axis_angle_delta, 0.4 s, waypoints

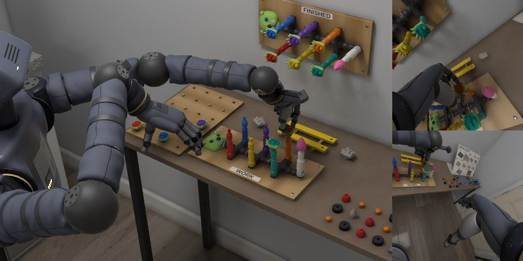R 433 -88 324, 0 0 -100, 100 0 0, 96, tips 15 -12 123, 21 106 124, 4 106 125, -13 107 122, -28 104 102. L 750 201 136, -1 -5 -100, -64 -77 5, 17, tips 15 -24 125, 15 -69 125, 7 -45 63, -10 -43 56, -22 -41 51. Base. Camera 485 -1261 1205, 1 81 -58, 100 -5 -7

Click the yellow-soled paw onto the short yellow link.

right position: 0.0 0.0 0.0
left position: -0.7 0.3 1.5; rotation: 0.00 0.05 -1.00 1.2; gripper: 2.8; thumb: 0.0 0.8 0.0; index: 0.0 -0.8 0.0; middle: 0.0 0.2 0.9; ring: 0.0 0.2 0.7; little: 0.0 0.2 0.5
base: 0.0 0.0 0.0
